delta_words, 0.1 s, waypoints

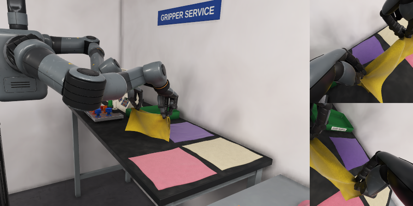R 61 282 966, 7 100 0, 54 -4 84, 0, tips 17 28 123, 23 44 123, 6 42 122, -14 43 56. L -81 283 1065, 8 100 -3, -79 5 -61, 0, tips 15 -54 118, 24 -56 124, 6 -62 123, -14 -43 56. Base. Camera 452, 1 24 97, 100 -4 0

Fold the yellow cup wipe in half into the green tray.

R right 40 near 20 tipnear 2 ccw 11 tipright 3t504533487i499486492m500490493r500500500 L right 20 near 50 tipnear 2 ccw 10 tipright 2t505481489i499516493m500509495r500500500 B500500500
